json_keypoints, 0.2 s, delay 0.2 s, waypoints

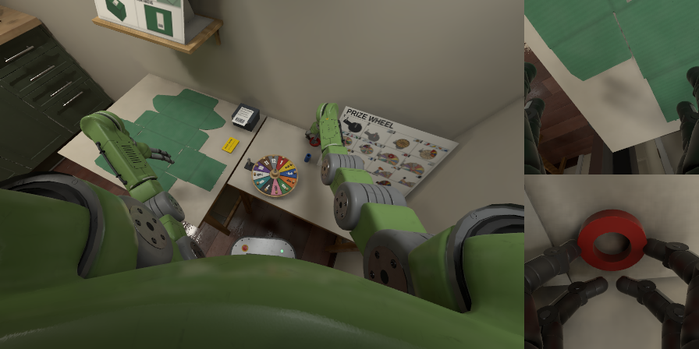R 703 -248 20, 25 -12 -96, 44 90 0, 51, tips 19 -33 146, 18 35 146, -18 11 142, -18 -12 141. L 399 485 146, 0 0 -100, 64 -77 0, 126, tips 18 74 147, 18 -74 147, -18 -74 147, -18 74 147. Base. Camera 94 6 794, 43 3 -90, 8 -100 0
{"right": {"points": [672.7, -233.2, 135.2, 687.4, -279.6, 19.8, 718.6, -215.5, 20.0], "thumb": [18.7, -32.8, 146.2], "index": [18.4, 34.5, 146.0], "middle": [-18.4, 11.5, 141.7], "ring": [-18.4, -11.6, 141.4]}, "left": {"points": [398.4, 485.6, 266.2, 445.5, 429.5, 146.3, 351.7, 541.4, 146.1], "thumb": [18.4, 74.0, 146.6], "index": [18.4, -74.1, 146.5], "middle": [-18.4, -74.1, 146.5], "ring": [-18.4, 74.1, 146.5]}, "base": [0.0, 0.0, 0.000]}

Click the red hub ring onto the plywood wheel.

{"right": {"points": [651.6, -214.3, 155.2, 669.0, -254.9, 40.0, 694.0, -203.5, 39.9], "thumb": [18.7, -17.8, 143.2], "index": [18.4, 11.5, 142.0], "middle": [-18.4, 13.6, 142.8], "ring": [-18.4, -13.7, 142.6]}, "left": {"points": [398.3, 485.0, 266.3, 445.7, 429.3, 146.4, 351.9, 541.3, 146.2]}, "base": [-0.2, 0.3, 0.001]}
